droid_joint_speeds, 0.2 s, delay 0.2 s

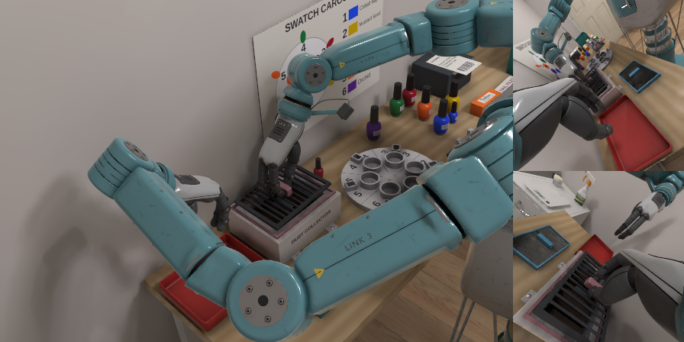R joints 87 -12 -93 52 -78 50 147, 480 194 103, 0 0 -100, -1 100 0, 7, tips 16 37 123, 21 59 125, 5 59 125. L joints 48 55 -18 79 96 -104 -77, 460 396 149, 0 0 -100, -1 100 0, 37, tips 15 -21 124, 21 -73 126, 4 -73 125. Torso joints 291. Camera -111 748 808, 59 -50 -63, -70 -71 -9

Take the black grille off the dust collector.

[0.00, -0.03, 0.01, -0.05, 0.01, 0.02, -0.02, 1.00, 0.000, 0.000, 0.000, 0.000, 0.000, 0.000, 0.000, 0.000, 0.000, 0.01, 0.00, 0.00, -0.01, 0.00, 0.00, 0.00, 0.61, 0.000, 0.000, 0.000, 0.000, 0.000, 0.000, 0.000, 0.000, 0.000, 0.000]
